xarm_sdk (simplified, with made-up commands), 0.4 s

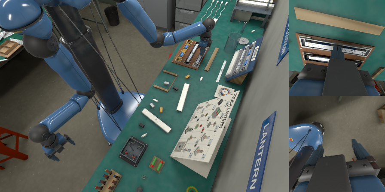R 167 -483 68, 1 -5 -100, 0 -100 5, 94. L 412 557 37, 0 0 -100, 14 -99 0, 2. Base. Camera 727 -350 908, -41 37 -83, 78 61 -12
right.set_servo_cartesian([166.6, -482.9, 67.9, 177.2, -0.7, 0.1])
right.set_gripper_position(850)
left.set_servo_cartesian([412.1, 556.9, 37.2, 180.0, 0.2, 7.8])
left.set_gripper_position(21)
base.move(0.0, 0.0, 0.0)

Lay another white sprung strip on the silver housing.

left.set_servo_cartesian([412.7, 556.9, 30.2, 180.0, 0.1, 7.8])
left.set_gripper_position(3)
base.move(0.1, 0.2, 0.0)
